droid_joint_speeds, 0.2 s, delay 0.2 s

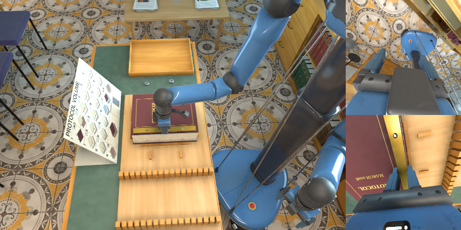R joints 5 9 97 0 -106 20, 488 -253 116, 0 0 -100, 43 90 0, 24. L joints 19 -22 137 0 -115 -19, 270 281 167, 0 0 -100, 0 -100 0, 94. Torso joints 825. Base. Camera 743 282 1105, -27 -49 -83, -88 48 1

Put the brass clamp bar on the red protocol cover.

[0.00, -0.01, -0.02, 0.00, 0.03, 0.00, 1.00, 0.00, 0.00, 0.00, 0.00, 0.00, 0.00, 0.00, 0.000, 0.000, 0.000, 0.00]
